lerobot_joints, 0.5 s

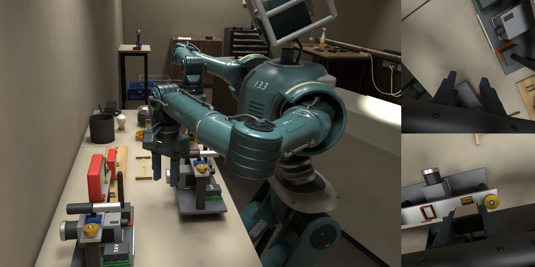R joints 103 46 -87 138 -75 91 93, 279 -137 217, 0 1 -100, -1 -100 -1, 39. L joints 98 50 -90 119 97 -92 -63, 389 178 200, 1 -1 -100, 73 -68 1, 42. Torso joints 406. Base. Camera 453 989 628, -17 -92 -35, -99 17 4
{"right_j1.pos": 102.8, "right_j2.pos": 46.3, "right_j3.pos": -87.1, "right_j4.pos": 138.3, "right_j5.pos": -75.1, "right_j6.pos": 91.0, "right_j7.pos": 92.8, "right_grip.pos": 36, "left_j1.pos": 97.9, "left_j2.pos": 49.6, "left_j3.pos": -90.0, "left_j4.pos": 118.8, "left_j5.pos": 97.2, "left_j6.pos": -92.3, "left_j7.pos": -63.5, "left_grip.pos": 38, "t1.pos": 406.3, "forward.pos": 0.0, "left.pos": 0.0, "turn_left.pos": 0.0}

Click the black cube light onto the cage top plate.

{"right_j1.pos": 99.9, "right_j2.pos": 46.3, "right_j3.pos": -89.4, "right_j4.pos": 139.0, "right_j5.pos": -79.5, "right_j6.pos": 89.4, "right_j7.pos": 93.2, "right_grip.pos": 26, "left_j1.pos": 97.8, "left_j2.pos": 49.4, "left_j3.pos": -90.0, "left_j4.pos": 118.4, "left_j5.pos": 97.2, "left_j6.pos": -92.4, "left_j7.pos": -63.7, "left_grip.pos": 38, "t1.pos": 405.9, "forward.pos": 0.1, "left.pos": 0.0, "turn_left.pos": 0.0}
